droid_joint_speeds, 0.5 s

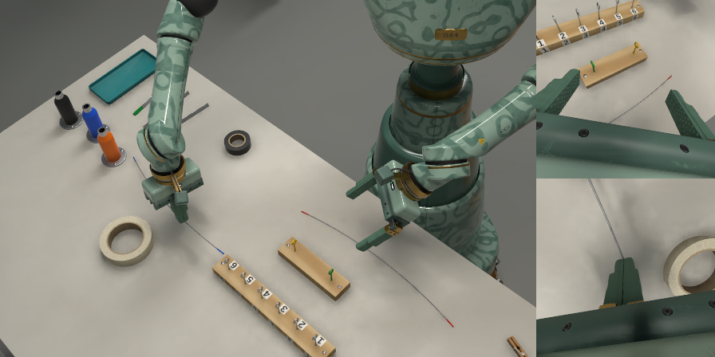R joints 27 54 -48 56 88 -61 -32, 404 -536 63, 14 0 -99, 66 -75 9, 0. L joints 42 -4 -68 53 79 -44 -33, 448 -167 136, 14 -71 -69, -98 -18 -1, 110. Torso joints 510. Camera 1179 -151 1243, -59 -14 -80, -10 99 -10

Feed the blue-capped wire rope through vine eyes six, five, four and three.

[0.06, -0.07, -0.01, -0.07, -0.03, -0.03, 0.01, 1.00, 0.00, 0.00, 0.00, 0.00, 0.00, 0.00, 0.00, 0.00, 0.000]
